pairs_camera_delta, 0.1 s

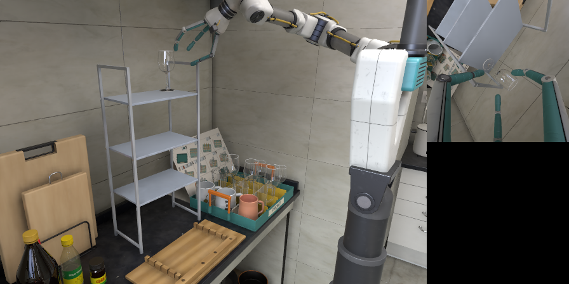R -98 -322 1138, -66 49 57, -55 -83 8, 74, tips 0 -44 199, 37 22 199, -38 22 199. Base. Camera 746, 1 -95 -31

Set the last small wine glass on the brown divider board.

position x=-17 y=+2 z=+16 grip=+1 thumb thumb_x=+0 thumb_y=+0 thumb_z=+0 index index_x=-1 index_y=+0 index_z=+0 middle middle_x=+1 middle_y=+0 middle_z=+0 | base forward=+0 left=+0 turn_left=+0.0
